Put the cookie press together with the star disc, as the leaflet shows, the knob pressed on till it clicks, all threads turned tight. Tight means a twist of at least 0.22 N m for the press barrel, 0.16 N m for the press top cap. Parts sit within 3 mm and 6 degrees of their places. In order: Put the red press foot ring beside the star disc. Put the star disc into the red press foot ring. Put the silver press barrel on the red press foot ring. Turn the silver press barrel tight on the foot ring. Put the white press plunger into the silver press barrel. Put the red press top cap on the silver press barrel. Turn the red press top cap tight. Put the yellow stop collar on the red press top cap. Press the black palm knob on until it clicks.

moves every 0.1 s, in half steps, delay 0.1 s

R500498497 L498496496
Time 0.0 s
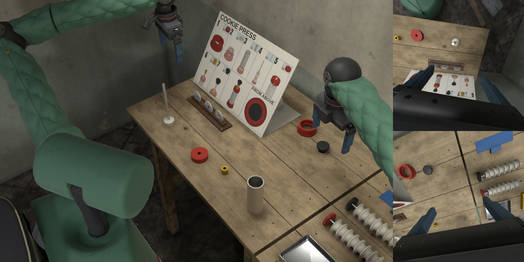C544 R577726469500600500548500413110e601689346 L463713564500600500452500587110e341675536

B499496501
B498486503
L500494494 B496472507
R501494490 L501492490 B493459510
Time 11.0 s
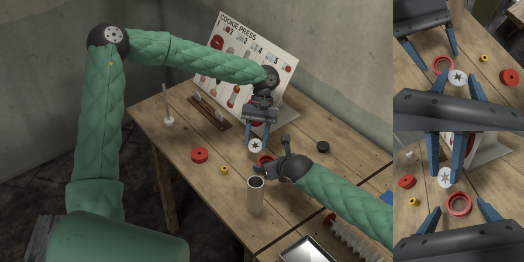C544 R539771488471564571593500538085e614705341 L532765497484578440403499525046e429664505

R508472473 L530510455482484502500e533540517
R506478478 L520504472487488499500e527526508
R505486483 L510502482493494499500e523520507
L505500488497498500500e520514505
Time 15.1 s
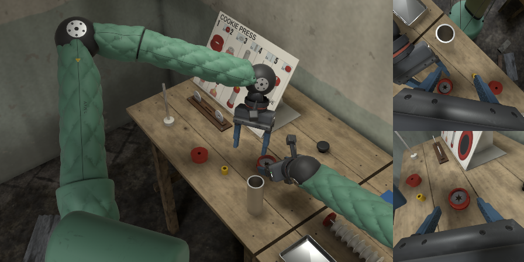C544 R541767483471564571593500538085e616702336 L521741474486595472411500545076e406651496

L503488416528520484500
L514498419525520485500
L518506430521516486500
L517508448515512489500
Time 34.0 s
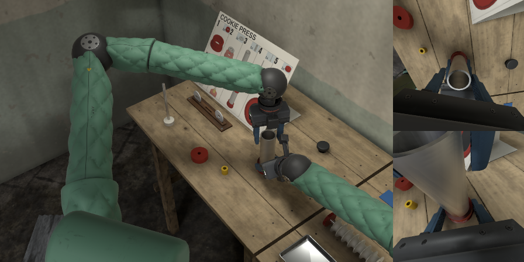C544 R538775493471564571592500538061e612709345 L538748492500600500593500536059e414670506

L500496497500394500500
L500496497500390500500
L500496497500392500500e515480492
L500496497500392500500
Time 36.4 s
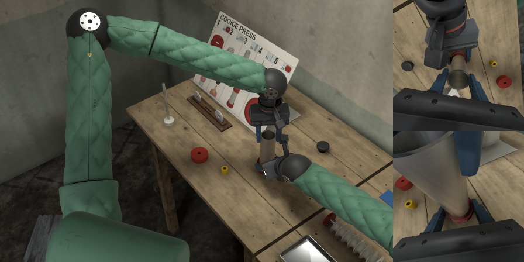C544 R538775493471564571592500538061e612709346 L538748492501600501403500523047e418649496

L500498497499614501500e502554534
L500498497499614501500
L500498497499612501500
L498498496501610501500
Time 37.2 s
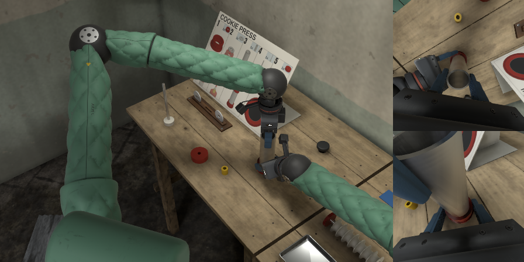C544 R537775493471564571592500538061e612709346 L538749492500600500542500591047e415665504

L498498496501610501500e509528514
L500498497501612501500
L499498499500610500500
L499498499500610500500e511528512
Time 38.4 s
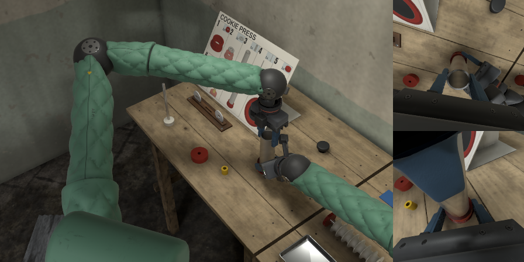C544 R538775493471564571593500537061e612709346 L538749492500600500558500419047e413676509

hold
L498496496501504501512
hold
hold
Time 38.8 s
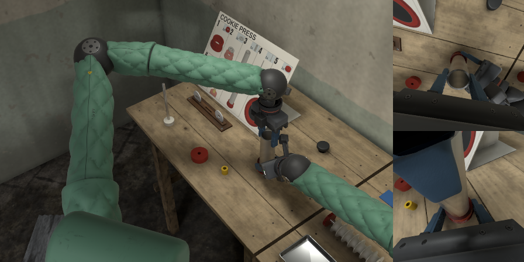C544 R538775493471564571593500538061e612709345 L538749492500600501557500418059e413676509

hold
L499496499500500500500
L499486499e510508504
L500472497
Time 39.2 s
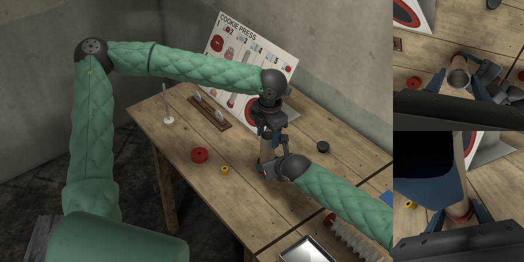C544 R538775493471564571592500538061e612709345 L538748492500600501557500418059e413676509

L500448497500498500500
L497426497500492500500
L483418507500480500500
L467422519500470500500
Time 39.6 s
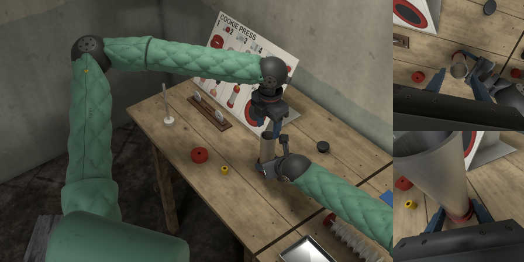C544 R538775493471564571592500538061e612709346 L535733494500600500565500424059e411672507

L448434531500466500500e457508497
L435448539500464500495e448522499
L427466545499464501500e442528499
L423476547500464503497e442534499
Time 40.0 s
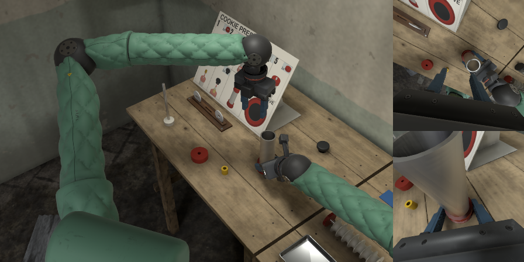C544 R538775493471564571592500538061e612709345 L523724502500600500581500441054e397676506

L420482550501464501500
L420488550501464501496
L422494548500464500500
L420498550500464500497
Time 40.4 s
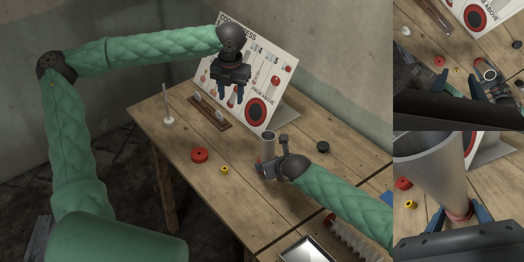C544 R538775493471564571592500538061e612709345 L506722513500600500594500466047e382686505

L419504551501464501500
L423508549501464501497
L422510551501464501500
L423510549499464501497
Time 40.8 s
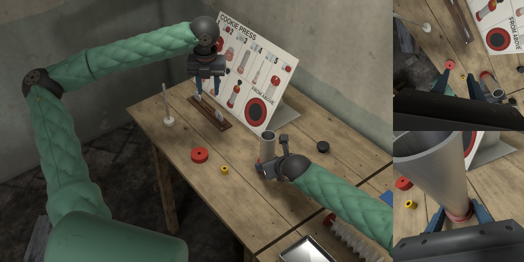C544 R538775493470564571592500538061e612709345 L487724526500600500600500496038e369699502

L422510551499464501500
L423508552501464501500
L422508554501464501500
L425506551501464501500
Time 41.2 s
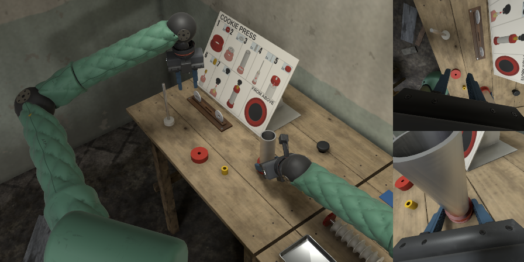C544 R538775493471564571592500538061e612709345 L473726536500600499598500519038e360714500

L423506549501464501500
L429504546501468501500
L442504537500474500500
L457500526500480500500e491514495
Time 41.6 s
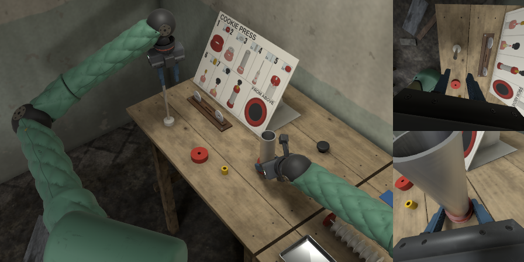C544 R538775493471564571592500538061e612709345 L458728547500600499591500542038e355727497

L475498515501488501500e493496496
L486498506501494501500
L493496502
L494496500500498500500
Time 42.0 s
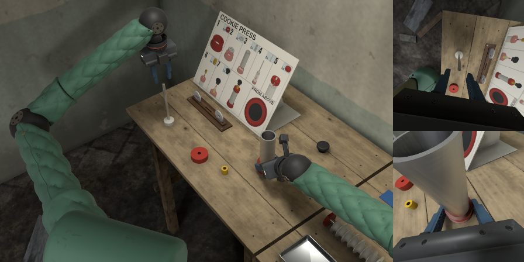C544 R538775493470564571592500538061e612709345 L454729550500600500588500548038e354728496

hold
L499496499
hold
hold
hold
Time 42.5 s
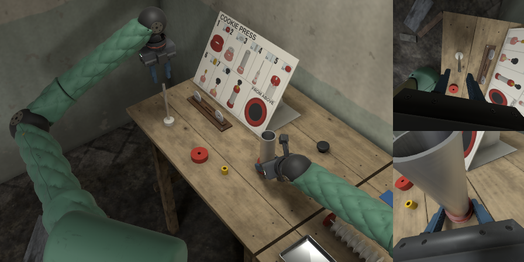C544 R538775493471564571592500538061e612709345 L454729550500600500587500548038e353728496

hold
hold
L501496496
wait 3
L500506497
L501520499501500501493
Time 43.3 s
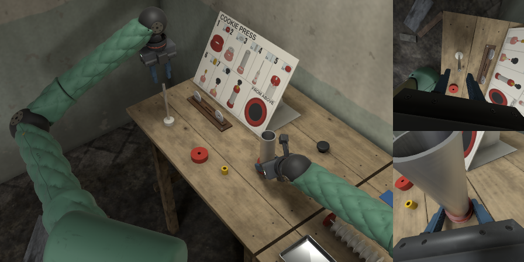C544 R538775493471564571592500538061e612709345 L454729550500600500588500548038e353728496

L501538499
L503548500501500501488
L501544499
L500528497
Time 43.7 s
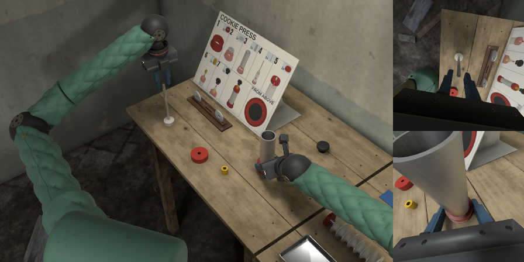C544 R538775493471564571592500538061e612709345 L455738550499600500587501548026e352731495

L500512497
hold
hold
L498496496501500499474
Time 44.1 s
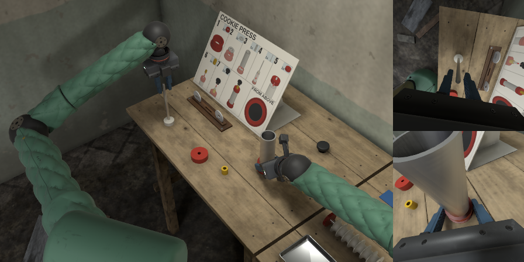C544 R538775493471564571592500538061e612709345 L455741550499600500588501548026e352732494

hold
hold
L500494497
hold
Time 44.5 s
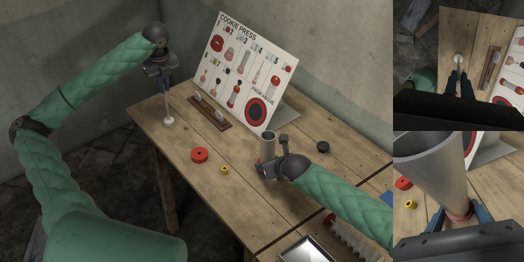C544 R538775493471564571592500538061e612709345 L455741550500600501587500548009e352733494

hold
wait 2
L500484497
L500468497
L500442497
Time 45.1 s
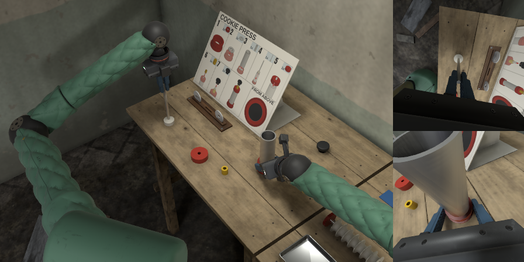C544 R538775493471564571592500538061e612709345 L455739550500600501588500548009e352732494

L500428497
L503442494
L504466493
L503482494
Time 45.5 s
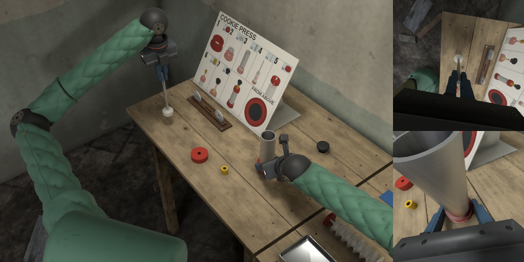C544 R538775493471564571592500538061e612709345 L455728550500600501588500548009e354726496

L503482497
L504482496
L504480493
Re493506510 L504482493e504474504
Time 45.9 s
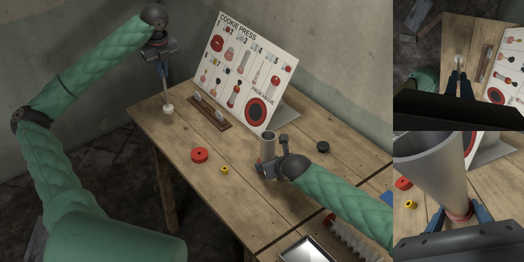C544 R538775493471564571592500538061e612709345 L456725550500600501588500548009e355724497

Re493506510 L503482494e503472503
L505482494e507476504
L507480493e510480507
L507484493500500500500e510484507
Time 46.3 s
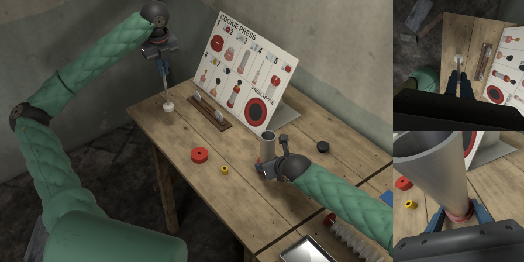C544 R538775493471564571592500538061e612709345 L457721549500600501587500548009e356721497

L507488493e510486507
L507492493e510488507
L508492491e510490507
L508492491e510490507
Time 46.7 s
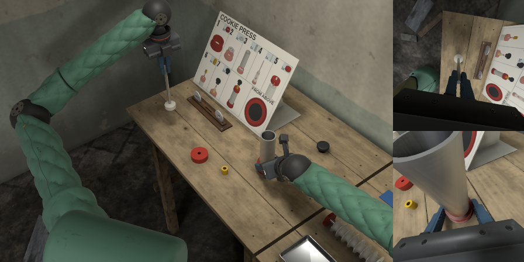C544 R538775493471564571592500538061e612709345 L458720548500600501587500548009e356719498

L508490491
L508490491
L508490491
L507490493
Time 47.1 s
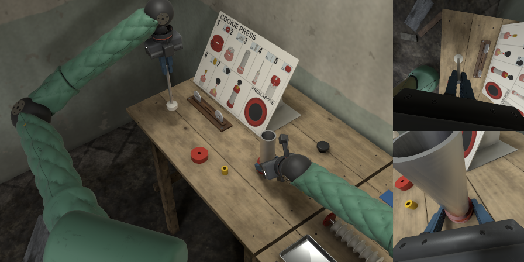C544 R538775493471564571592500538061e612709345 L460719547500600501587500549009e357718498

L507488493500498500500
L507488493
L507490493
L507490493
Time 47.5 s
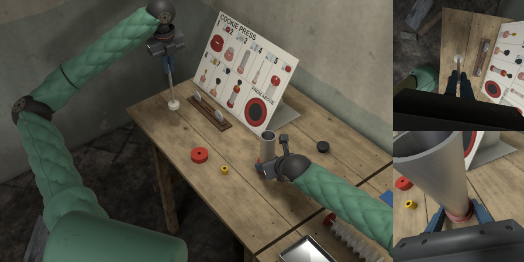C544 R538775493471564571592500538061e612709345 L462718546499600501587500549009e358716499

L508490491
L508490491
L507490493
L507490493
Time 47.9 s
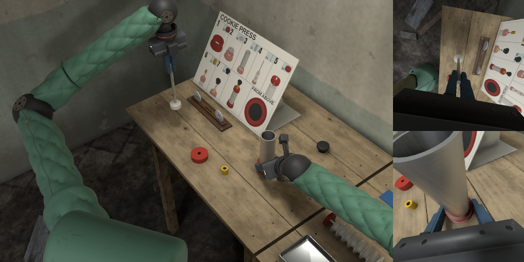C544 R538775493471564571592500538061e612709345 L464717545499600501587500549009e359715499

L508490491
L508490491
L526482480500496500500
L557470460500490500500
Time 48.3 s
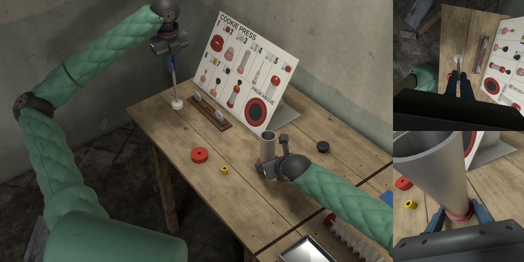C544 R538775493471564571592500538061e612709345 L466715543500600500587500550009e361713500

L582460445500488500500
L589458440500488500500e553420516
L587458439500486500500e556420513
L586456437500486497500e560424511
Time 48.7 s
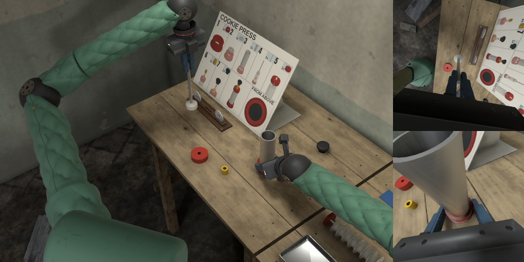C544 R538775493470564571592500538061e612709345 L483708532499600500582501557009e371697503

L586456437500486497500e564426509
L584454436500486500500e568426508
L586462432500486500500e573430506
L587474430499486499500e574438505
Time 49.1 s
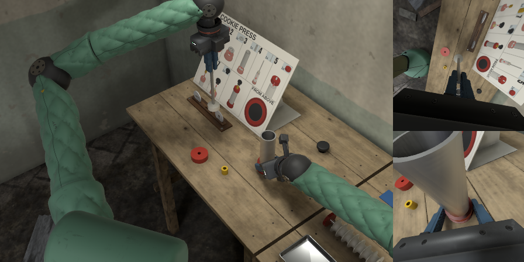C544 R538775493471564571592500538061e612709345 L501699519499600501575500566009e385681504

L587486430499486499500
L588498432500486500500
L587506433501488499500
L583512435501488499500e581462500
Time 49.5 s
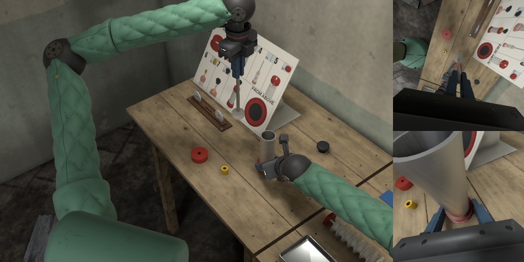C544 R538775493471564571592500538061e612709346 L521698505499600500568500573009e400668503

L571514442499488499500e574474502
L556512456499490499500e559480500
L538506470e545486500
L522504479
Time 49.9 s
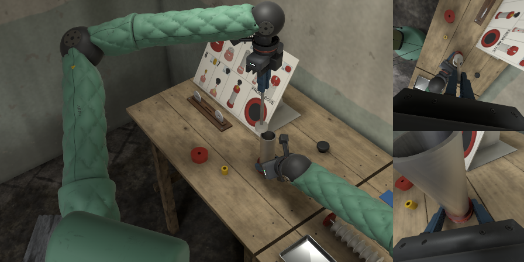C544 R538775493471564571592500538061e612709346 L535701494500600500562500578009e411663503

L511500488
L504498493
L503496494
hold
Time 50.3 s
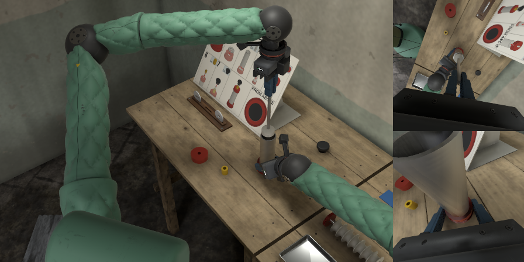C544 R538775493471564571592500538061e612709346 L538702492500600500562500578009e413662503

hold
hold
L501502496501498501500
L503510494
L501514496
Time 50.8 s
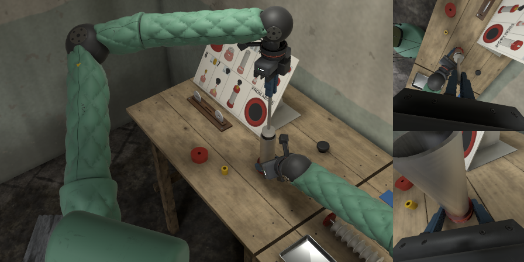C544 R538775493471564571592500538061e612709346 L538703492499600501561500579009e413662503

L500516497
L500526497
L498540496
L498560496e509530514
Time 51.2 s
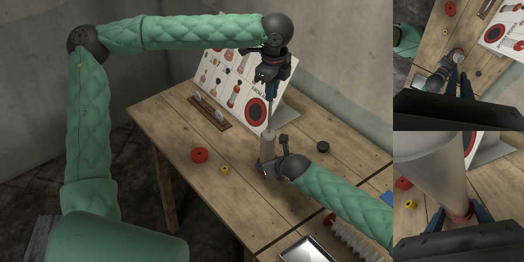C544 R538775493471564571592500538061e612709346 L538708492499600501561500579009e413664504

L500576497e509536517
L499586499e509536517
L499580499e511532515
L498566496e513528512
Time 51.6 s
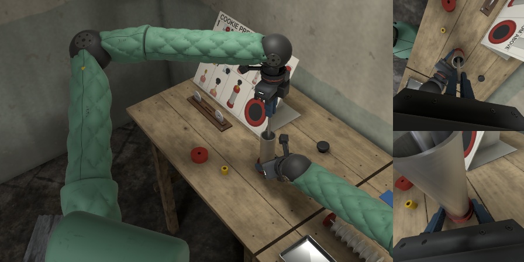C544 R538775493471564571592500538061e612709345 L538726492499600501561500579009e413671507

L500548494
L500532497
L500518497
hold
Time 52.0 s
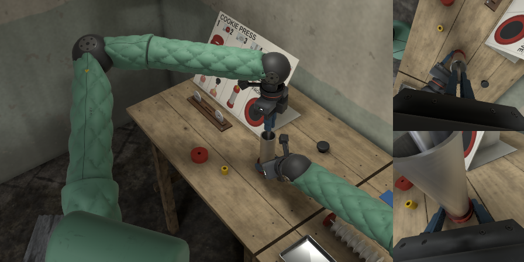C544 R538775493471564571592500538061e612709346 L538737492499600501561500579009e413673508

hold
hold
L499496499500500500521
hold
hold
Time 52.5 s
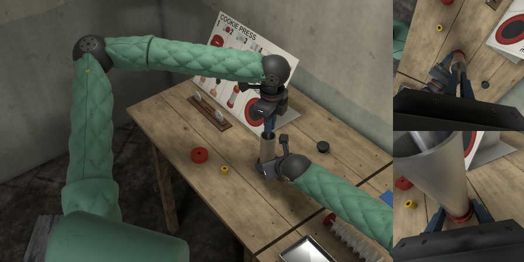C544 R538775493471564571592500538061e612709346 L538737492499600501561500579012e413673508

hold
hold
hold
L498490496
L498480496
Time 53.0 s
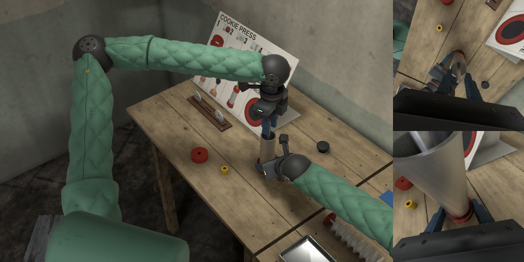C544 R538775493471564571592500538061e612709346 L538736492499600500561500579030e413673508

L500460497
L500440497
L493434499e504488496
L480442501500496500500e490498499
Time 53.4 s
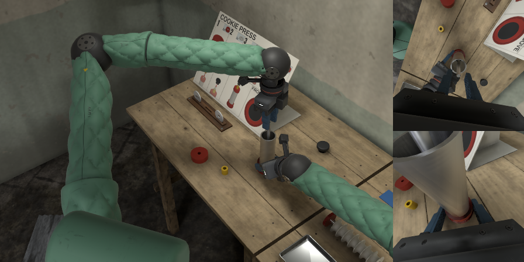C544 R538775493471564571592500538061e612709346 L538728492499600501561500579030e412670506

L458464508500492500505e469512502
L433484515500488500500e445526501
L415510520500484500517e428544502
L410534519500480500500e425562505
